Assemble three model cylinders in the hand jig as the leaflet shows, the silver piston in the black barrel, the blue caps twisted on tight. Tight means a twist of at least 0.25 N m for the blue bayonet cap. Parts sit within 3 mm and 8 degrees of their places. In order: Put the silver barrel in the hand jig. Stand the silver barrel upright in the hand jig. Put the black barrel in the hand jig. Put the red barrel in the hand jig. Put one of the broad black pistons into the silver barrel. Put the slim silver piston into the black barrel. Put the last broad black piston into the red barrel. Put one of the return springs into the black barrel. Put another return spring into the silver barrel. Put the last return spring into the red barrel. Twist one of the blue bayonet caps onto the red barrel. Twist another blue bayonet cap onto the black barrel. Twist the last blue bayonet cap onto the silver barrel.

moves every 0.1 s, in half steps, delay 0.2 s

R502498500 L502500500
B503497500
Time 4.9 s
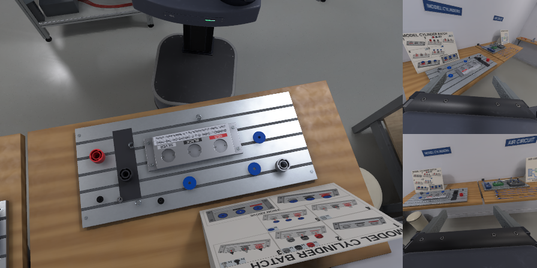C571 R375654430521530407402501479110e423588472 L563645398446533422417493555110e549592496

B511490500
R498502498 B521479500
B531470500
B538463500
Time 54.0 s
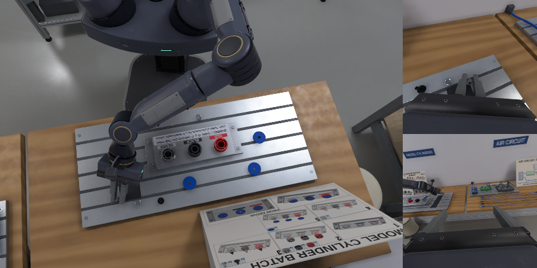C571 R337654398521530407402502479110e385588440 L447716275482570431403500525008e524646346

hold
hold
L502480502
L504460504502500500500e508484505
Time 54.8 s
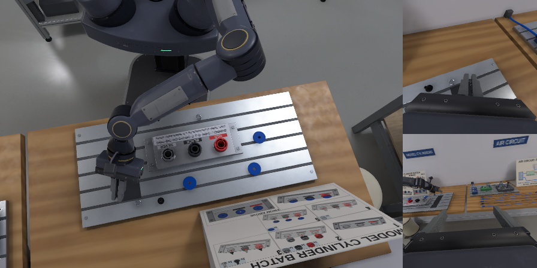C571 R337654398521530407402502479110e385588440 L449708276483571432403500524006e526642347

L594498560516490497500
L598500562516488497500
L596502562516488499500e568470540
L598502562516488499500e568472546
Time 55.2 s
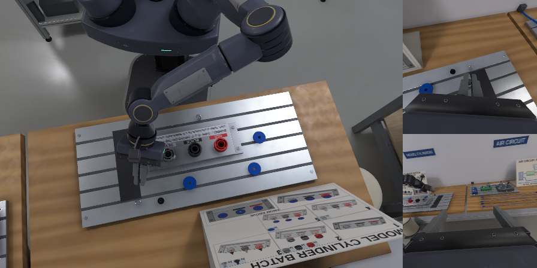C571 R337654398521530407402502479110e385588440 L466704287489578438402500517006e538632353

L598502562518490498500e565472551
L594500562518490498500e559468555
L587502557516490499500e551470554
L575504550512492499500e540478549
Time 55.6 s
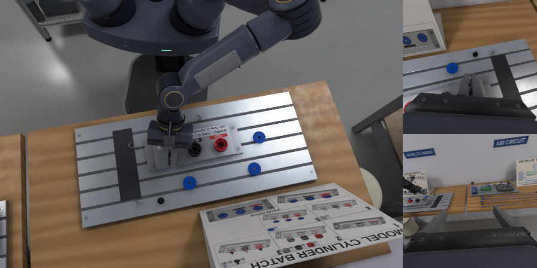C571 R337654398521530407402502479110e385588440 L486704300495584447400500509006e552626363

L557508535510492499500
L538510525
L517508513504498500500
L506502505
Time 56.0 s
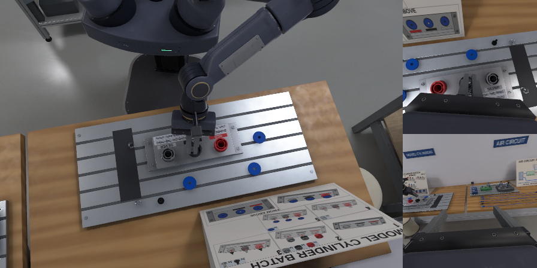C571 R337654398521530407402502479110e385588440 L500706308498588453400500503006e561621373

L502500502
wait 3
L500498502
L498498502
hold
hold
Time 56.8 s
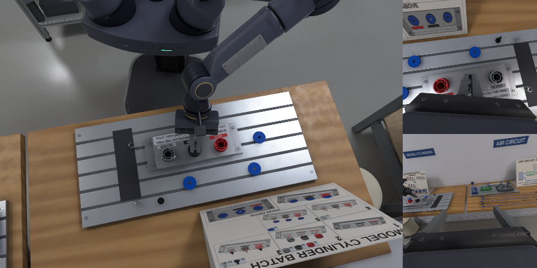C571 R337654398521530407402502479110e385588440 L501706309498589454400500503006e562620374

hold
L500506502
L500512502
L502510500
L502506500
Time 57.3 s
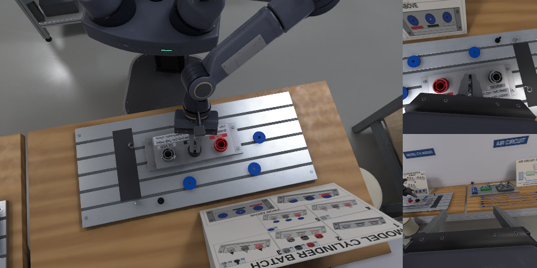C571 R337654398521530407402502479110e385588440 L501706309498589454400500503006e562621374

L502504500496500500500
L502504502490500499500
L502504504478500500500
L501504508468500501500
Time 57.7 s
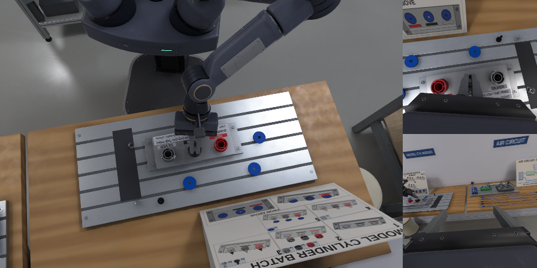C571 R337654398521530407402502479110e385588440 L501709309498589454400500503006e562622373

L503506510462500501500
L501506510464500501500
L499504506476500502500
hold
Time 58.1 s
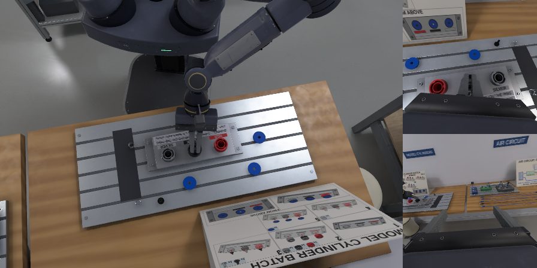C571 R337654398521530407402502479110e385588440 L501710310498577437400500503006e562622373

L500498502
hold
L500498502500500500510
L500498502500500500508
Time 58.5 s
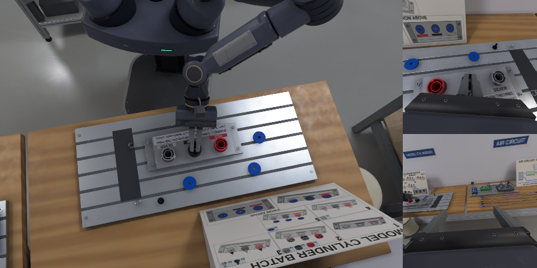C571 R337654398521530407402502479110e385588440 L501711311498570429400500503006e564625372

hold
hold
hold
hold
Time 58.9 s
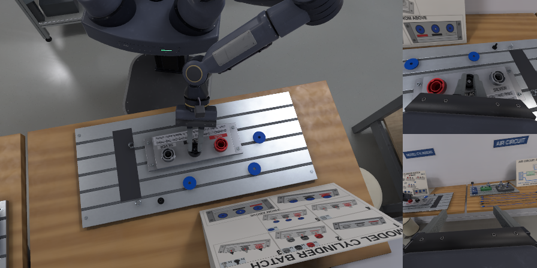C571 R337654398521530407402502479110e385588440 L501711311498570429400500503016e564625372

hold
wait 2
L498484496
L493472487500500500503
L477474468
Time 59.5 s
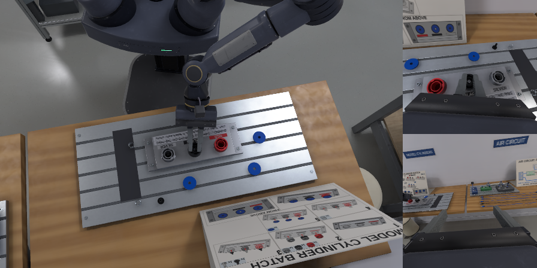C571 R337654398521530407402502479110e385588440 L501711311498570429400500503014e564625372

L463488447500502500507e475516468
L452498430e468530453
L447504420502504500503e459536447
L443504421
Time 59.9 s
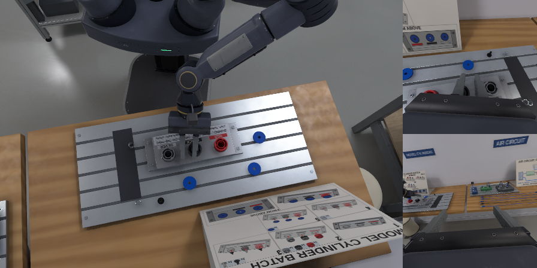C571 R337654398521530407402502479110e385588440 L495707302497571429400500504021e560624370

L443504421500502500503
L449504426500502500500
L458504437
L468502453498502500500
